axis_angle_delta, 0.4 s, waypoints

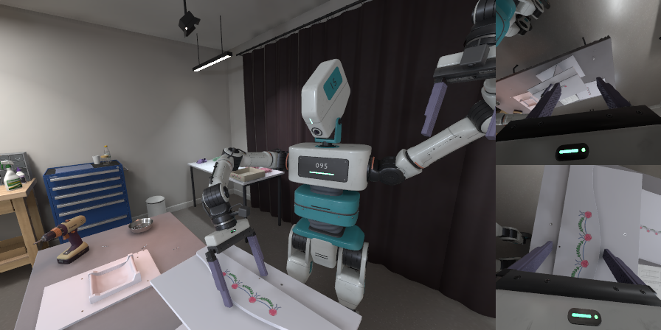R 623 -64 258, 8 43 -90, 99 -17 0, 128. L 406 337 663, 30 -17 -94, 49 87 0, 90. Base. Camera 1012 219 703, -81 -55 -22, -56 83 -3

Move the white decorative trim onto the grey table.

right position: 0.0 0.0 0.0; rotation: -0.52 -0.72 -0.46 0.1; gripper: 8.8
left position: 0.0 0.0 0.0
